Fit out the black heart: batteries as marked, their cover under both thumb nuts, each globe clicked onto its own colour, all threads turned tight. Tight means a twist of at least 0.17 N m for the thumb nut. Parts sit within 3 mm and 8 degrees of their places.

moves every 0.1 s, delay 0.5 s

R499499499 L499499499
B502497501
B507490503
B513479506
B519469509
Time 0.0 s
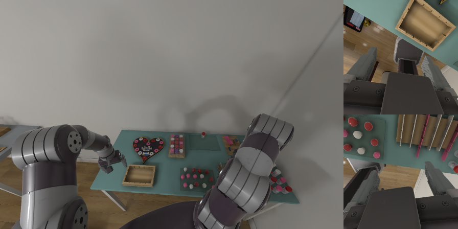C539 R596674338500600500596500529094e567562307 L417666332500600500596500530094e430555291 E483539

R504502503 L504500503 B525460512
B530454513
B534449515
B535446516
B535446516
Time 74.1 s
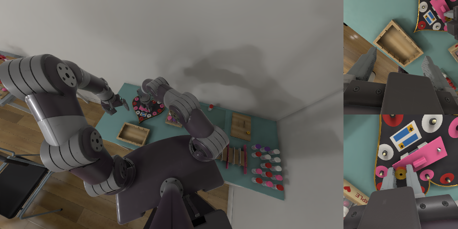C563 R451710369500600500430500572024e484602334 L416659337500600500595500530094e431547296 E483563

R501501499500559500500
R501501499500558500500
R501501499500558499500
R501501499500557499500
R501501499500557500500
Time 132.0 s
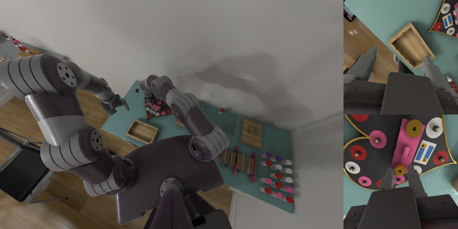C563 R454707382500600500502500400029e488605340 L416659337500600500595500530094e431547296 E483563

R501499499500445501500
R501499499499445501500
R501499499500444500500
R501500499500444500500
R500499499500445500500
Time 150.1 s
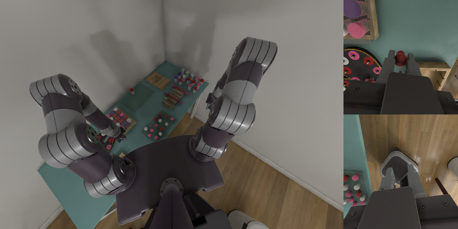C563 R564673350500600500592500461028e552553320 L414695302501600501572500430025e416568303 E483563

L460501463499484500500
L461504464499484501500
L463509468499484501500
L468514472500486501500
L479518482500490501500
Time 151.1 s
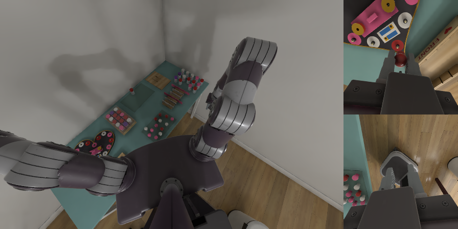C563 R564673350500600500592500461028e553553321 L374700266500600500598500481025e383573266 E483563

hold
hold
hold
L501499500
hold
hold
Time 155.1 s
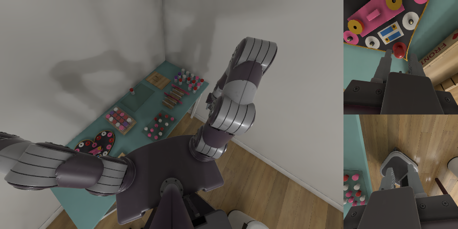C563 R564672350500600500592500461028e553553321 L375703266500600500599500486036e381576266 E483563

L545500536501488499500
L545500536501488500500
L546500536501489499500
L545500535501489499500
L544500535501489499500
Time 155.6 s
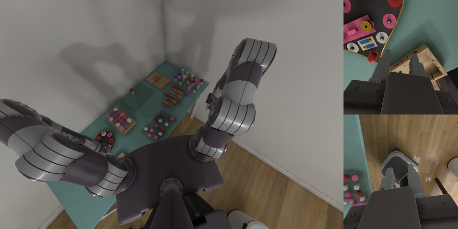C563 R564673350500600500592500461028e552554320 L394695283499600499600501505040e395569284 E483563

L544500536501488499500
L544501536501488499500
L543503536501489499500
L540508534501490499500
L535516531500490499500
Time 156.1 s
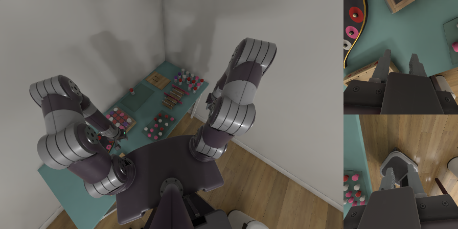C563 R564673350500600500592500461028e552554320 L417696303499600499597501526040e418569304 E483563

L525520523500492500500
L512521512501495500500
L504516505
L500507501
hold
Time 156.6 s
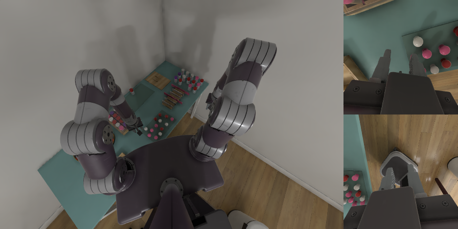C563 R564673350500600500592500461028e552554320 L440698322500600500589500545040e441571315 E483563

hold
hold
L500510501
L499520501
L499523500
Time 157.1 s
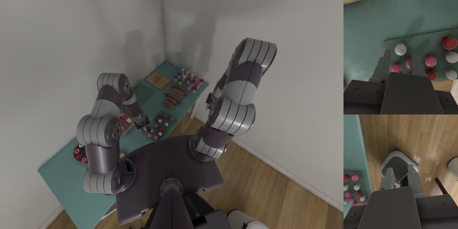C563 R564673350500600500592500461028e552553320 L447707328500600500585500553040e447581320 E483563

L499519499
L500512499
hold
hold
hold
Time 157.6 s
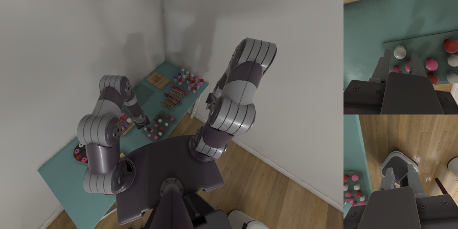C563 R564673350500600500592500461028e552553320 L447711329500600500585500553040e447585321 E483563

L499499499500500500460
hold
hold
hold
hold
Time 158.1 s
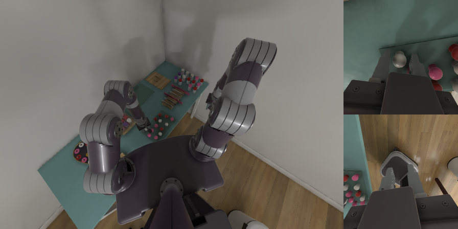C563 R564673350500600500592500461028e552553320 L447717329500600500585500553040e447591321 E483563

hold
L499489499
L499478498
L496466496
L490459492
L477463484
Re500500499 L464473475e469472490
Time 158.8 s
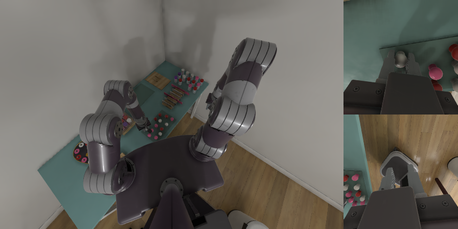C563 R564673350500600500592500461028e552553320 L447717329500600500585500553026e447590321 E483563

Re500500498 L457485470e461484492
L455493467
L454498466
L454499466
L454500466
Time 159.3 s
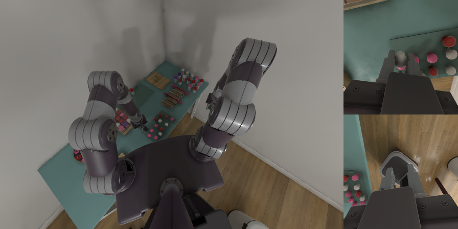C563 R564673350500600500592500461028e552554320 L441700326500600501585500552026e442574316 E483563

L454500467
L453500467
L453500467
L454502468
L455504468
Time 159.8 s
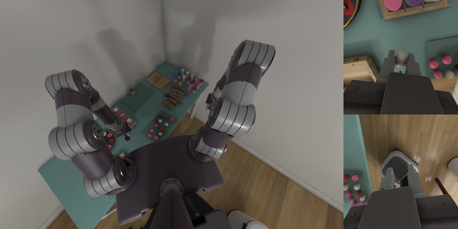C563 R564674350500600500592500461028e552555320 L418696309501600501585499552026e419569308 E483563

L458509470
L463514474
L476518483
L489518492
L497511497
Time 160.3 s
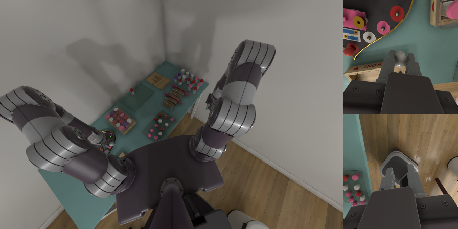C563 R564674350500600500592500461028e552555320 L394697292500600501585499552026e395570291 E483563

L500503499
hold
hold
L500507499
L499514500
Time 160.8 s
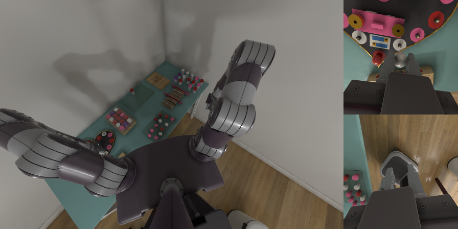C563 R564674350500600500592500461028e553555320 L379704281500600500585500553026e383578280 E483563

L499515500
L500513500500500500500
L501511499
L501510499
L501509499
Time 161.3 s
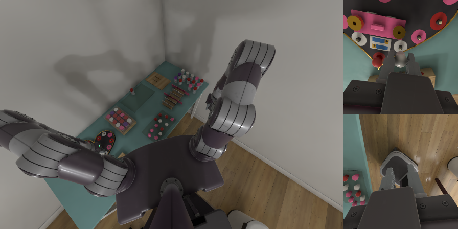C563 R564674350500600500592500461028e552555320 L378706281500600500585500553026e382580280 E483563

L500508499
L500509499
L500510499
L500511499
L500510499
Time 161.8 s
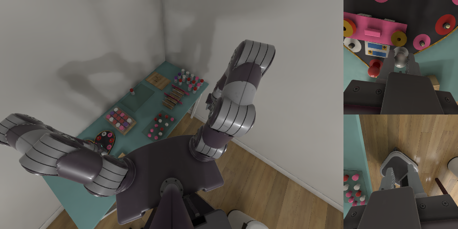C563 R564674350500600500592500461028e552555320 L378714281500600500585500553026e380587281 E483563

L500504499
L500498499
L500497499
hold
hold
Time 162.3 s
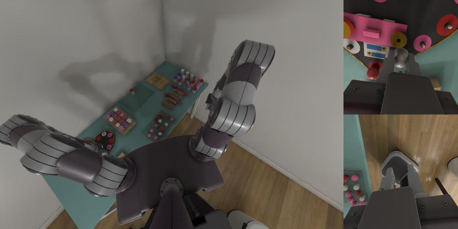C563 R563674350500600500592500461028e551555321 L377715281499600500585500553026e378589282 E483563

hold
L501499499
hold
hold
hold
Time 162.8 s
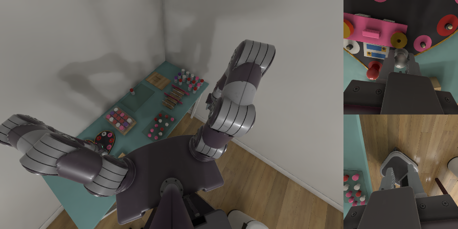C563 R564673350500600500592500461028e553554320 L378715281500600500585500552026e380588281 E483563

L501499499
hold
hold
hold
L501499499500500500511
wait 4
L500493500
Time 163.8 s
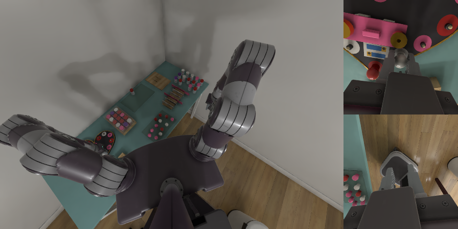C563 R564674350500600500592500461028e552555320 L378715281500600500585500553026e380588281 E483563

L500483500
L503471501500501500500
L506462502500503500504
L516464506500506500500
L529474511500509499500
L540485516500511499500
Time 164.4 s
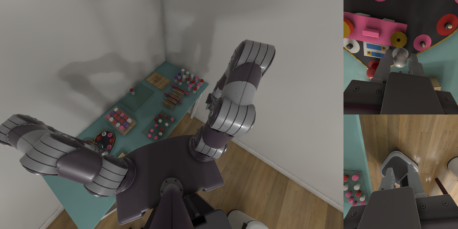C563 R564674350500600500592500461028e552555320 L378714281500600500585500553037e380587281 E483563

L546494520500512500500
L549499522500513499500
L549500523500513499500
L549500523500513499500
L549500524501512499500
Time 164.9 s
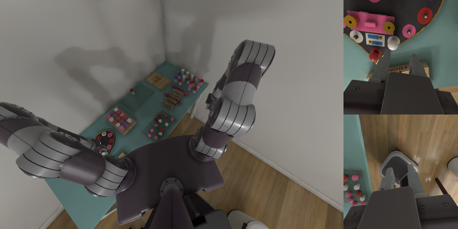C563 R564674350500600500592500461028e552555320 L385698284500600500589500545041e389571283 E483563

L549500522501512499500
L550500520501513499500
L550500518501513499500
L551500516500513499500
L551501516500513499500
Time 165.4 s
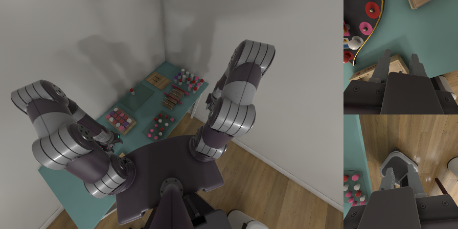C563 R564674350500600500592500461028e552554320 L409696296499600499597501524041e408570300 E483563

L550502517500512499500
L541509516501511498500
L529520512501510498500
L516525506500508499500
L506523502
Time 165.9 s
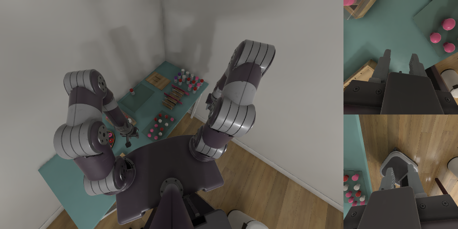C563 R564674350500600500592500461028e552554320 L435696308499600499600501501041e436570312 E483563

L501515500501502499500
L500507499
hold
hold
hold
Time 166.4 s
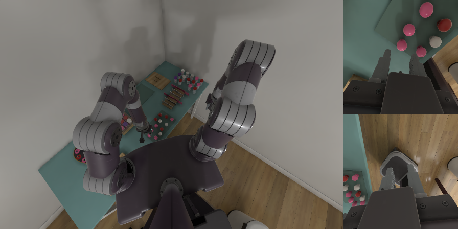C563 R564674350500600500592500461028e551554320 L454704315499600499598501482041e455577316 E483563

L499499499
hold
L498499498
hold
hold
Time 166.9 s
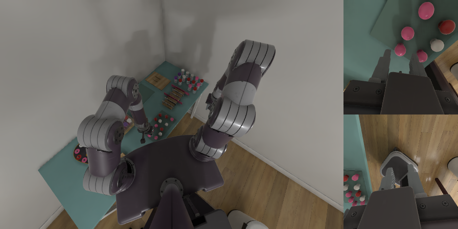C563 R564674350500600500592500461028e552554320 L455708316500600500598500480041e456581317 E483563

L500501499
L500509499
L499518499
L499522500
L499521499
L499512498
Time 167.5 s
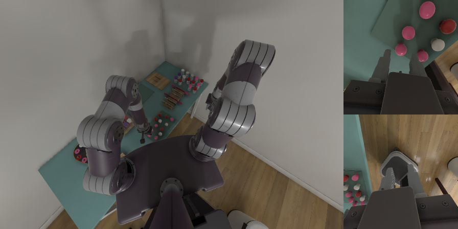C563 R564674350500600500592500461028e552554320 L454708315500600500598500480041e455581317 E483563

hold
L500499499
L500499499500500500460
hold
hold
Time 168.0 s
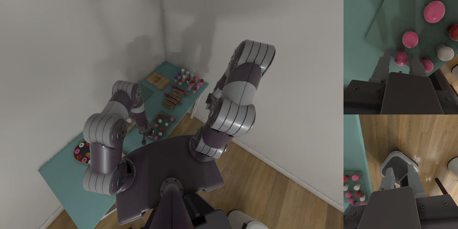C563 R564674350500600500592500461028e552555320 L454717315500600500598500480041e456590320 E483563

hold
hold
hold
L499489499
L499476499
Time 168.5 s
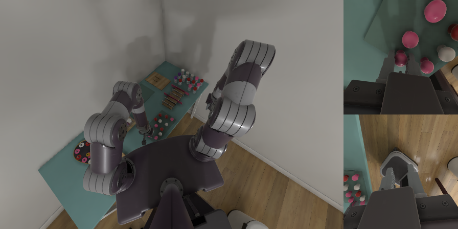C563 R564674350500600500592500461028e552554320 L454718315500600500598500480026e456591320 E483563

L494464498500501500500
L485458495500502500500
L470463490499503500500
Re500500499 L456473486499504500500e456474491
L447485484500505501500
L444493483500505501500
L443498482500505501500
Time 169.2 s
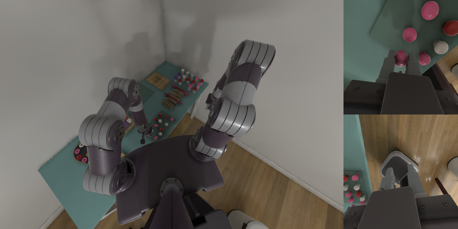C563 R564674350500600500592500461028e552555320 L453709315500600500598500480026e454582317 E483563

L443499481500505501500
L444500481499505502500
L444500482499505502500
L444501483500505501500
L445503483500505501500
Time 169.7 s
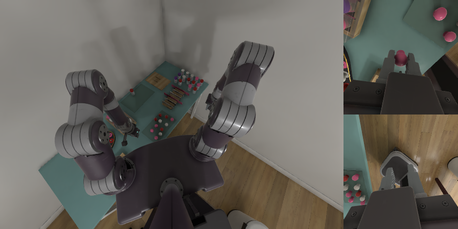C563 R564674350500600500592500461028e552555320 L431697308501600500596499472026e430570311 E483563

L447508483500505501500
L454513486500504501500
Re500500499 L470517491500503501500e476518491
L484517496e486518497
L494511499500501501500e495512499
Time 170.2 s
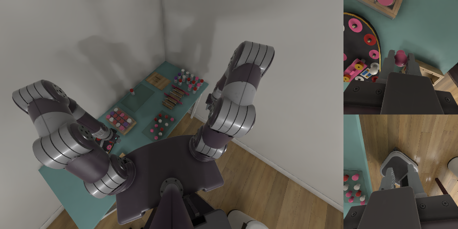C563 R564674350500600500592500461028e552555320 L401697299501600500593499463026e403570298 E483563

Re501499502 Le498504500
L500499499
hold
hold
hold
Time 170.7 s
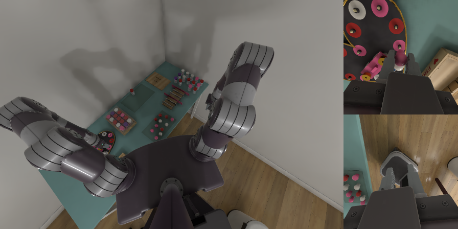C563 R564674350500600500592500461028e552555320 L382705293500600500590500457026e388578290 E483563

hold
L502499499
hold
hold
hold
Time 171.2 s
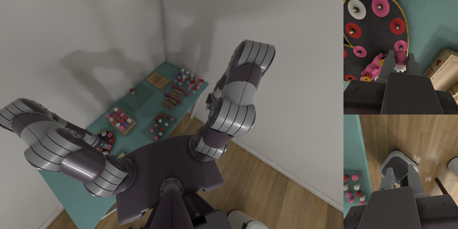C563 R564674350500600500592500461028e552554320 L381705293500600500590500457026e388579289 E483563

L500507498
L500514497
L500516497
L500513499
L501511499
L501510499
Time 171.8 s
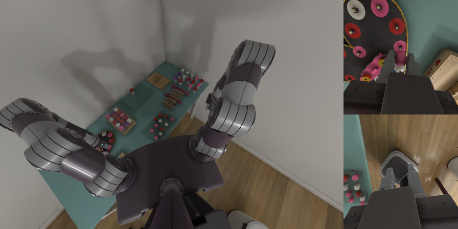C563 R564674350500600500592500461028e552554320 L382705293500600500590500457026e388579290 E483563

L500509499
L501509499
L501509499
L501511499
hold
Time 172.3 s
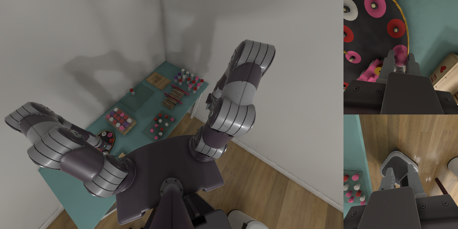C563 R564674350500600500592500461028e552554320 L382713292500600500590500457026e386586291 E483563

L501510499
L501504499
L501499499
L501497499
hold
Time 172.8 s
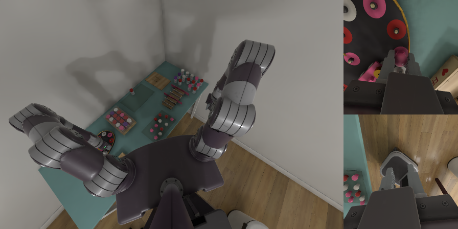C563 R563674350500600500592500461028e551555321 L380715293499600500590501457026e384589292 E483563

hold
L501499499500500500500
L501499499
hold
hold
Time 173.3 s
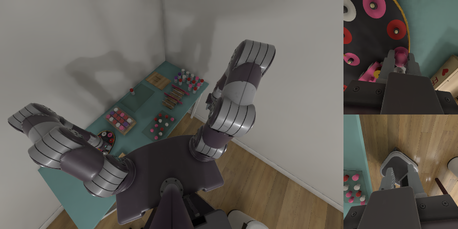C563 R564673350500600500592500461028e553554320 L382715292500600500590500457026e386588291 E483563

hold
hold
hold
hold
L500499499500500500511
hold
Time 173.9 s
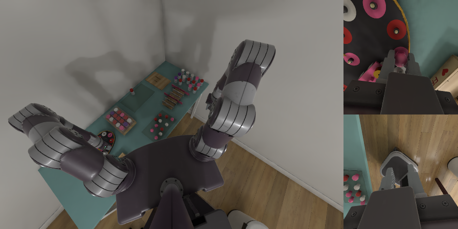C563 R564674350500600500592500461028e552554320 L382715292499600500590501457026e386588291 E483563

hold
L501493500
L501483500500500499500
L503472501500501499500
L507465503500503500504
L518468511500507500500
L531475520499511500500
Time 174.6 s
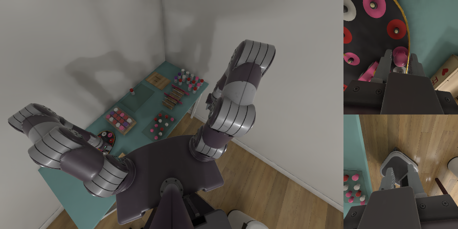C563 R564674350500600500592500461028e552554320 L382715292499600500590501457037e385588291 E483563

L540484526499513500500
L544491529500514500500
L545496529500514499500
L544498530500514499500
L544499529500514500500
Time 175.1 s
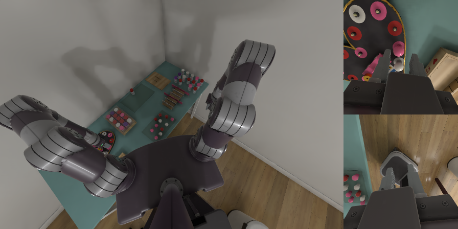C563 R564674350500600500592500461028e552554320 L385701295500600500588501453041e392574291 E483563

L544500529500514500500
L545500529500514500500
L544499531500514500500
L544499531500514500500
L545499531501514500500
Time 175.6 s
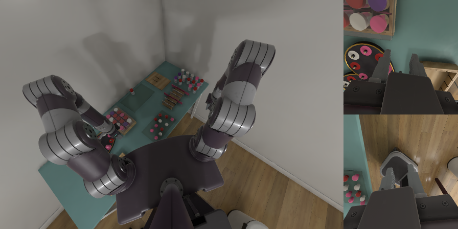C563 R564674350500600500592500461028e552554320 L407696310500600500574500432041e412570305 E483563

L546500530501514500500
L545500529500514499500
L545502530500514499500
L545505529500514499500
L540511526501513499500
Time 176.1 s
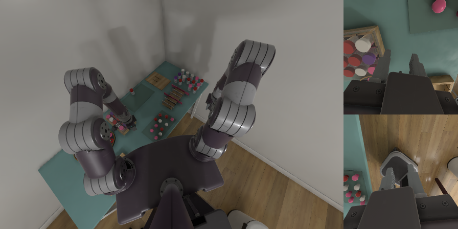C563 R564674350500600500592500461028e552554320 L431696327500600499554500416041e434571315 E483563

L533518521501512499500
L522521513501509499500
L510521506
L502515501501502499500
L499507499
